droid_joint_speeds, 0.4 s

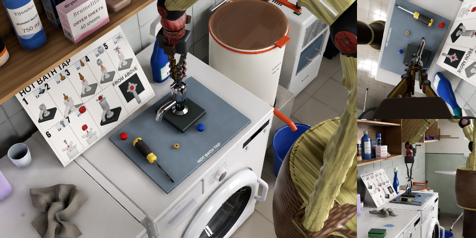R joints -16 26 31 83 0 40 -110, 615 170 214, -1 0 -100, 82 58 -1, 7. Torso joints 416. Camera -269 647 1296, 54 -28 -79, -52 -85 -5

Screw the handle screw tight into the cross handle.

[0.00, -0.01, 0.01, 0.01, -0.01, -0.01, 1.93, 1.00, 0.000]
